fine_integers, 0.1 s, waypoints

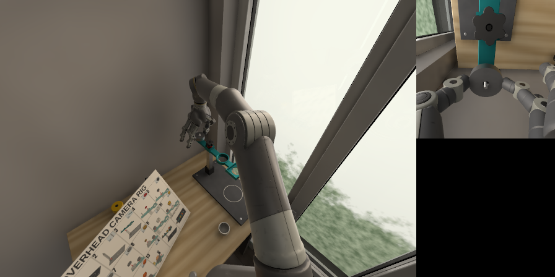R 730 254 253, 3 5 -100, -69 72 1, 49, tips 0 -37 176, 30 94 176, 0 36 178, -30 95 176. Base. Camera 25 162 831, 76 5 -65, 7 -100 0
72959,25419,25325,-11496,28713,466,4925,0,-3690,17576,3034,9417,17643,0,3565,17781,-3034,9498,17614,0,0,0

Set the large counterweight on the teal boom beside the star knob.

72906,25339,24782,-11638,28611,379,3457,0,-1319,16816,3034,9410,17649,0,-195,16396,-3034,9463,17629,1,0,-9
